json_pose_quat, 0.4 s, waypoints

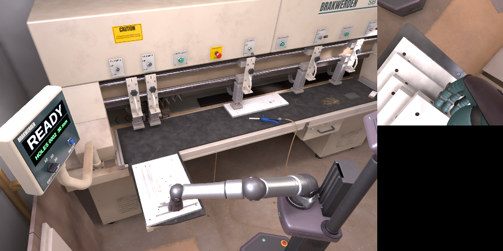R 709 59 108, 42 -72 -55, -29 47 -83, 33, tips 15 23 124, 21 71 126, 4 71 126, -13 71 121, -27 73 109. Base. Camera 493 864 1327, 13 -76 -64, -99 -17 0
{"arm": {"position": [0.709, 0.059, 0.108], "rotation": [0.124, -0.235, 0.849, -0.456], "gripper": 0.033, "thumb": [0.015, 0.023, 0.124], "index": [0.021, 0.071, 0.126], "middle": [0.004, 0.071, 0.126], "ring": [-0.013, 0.071, 0.121], "little": [-0.027, 0.073, 0.109]}, "base": [0.000, 0.000, 0.000]}

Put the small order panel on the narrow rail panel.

{"arm": {"position": [0.739, 0.005, 0.108], "rotation": [0.121, -0.236, 0.858, -0.439], "middle": [0.003, 0.070, 0.126], "ring": [-0.013, 0.072, 0.122]}}
